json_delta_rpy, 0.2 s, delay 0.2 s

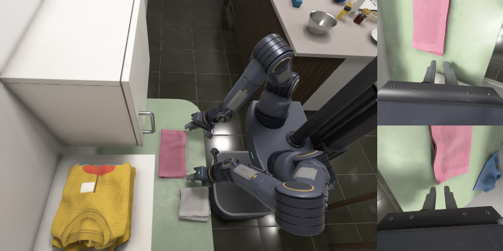R 461 -99 846, 59 -13 -79, 80 -1 60, 18. L 462 156 846, 60 -12 -79, -80 -2 -60, 18. Base. Camera 564 425 1735, -10 -51 -85, -100 4 9

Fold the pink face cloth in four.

{"right": {"position": {"x": 0.4, "y": -7.4, "z": 16.3}, "rotation": {"roll": 3.1, "pitch": 1.6, "yaw": -2.9}, "grip": 0.22}, "left": {"position": {"x": -0.8, "y": -0.2, "z": 15.9}, "rotation": {"roll": -3.4, "pitch": 2.6, "yaw": 6.1}, "grip": 0.22}}
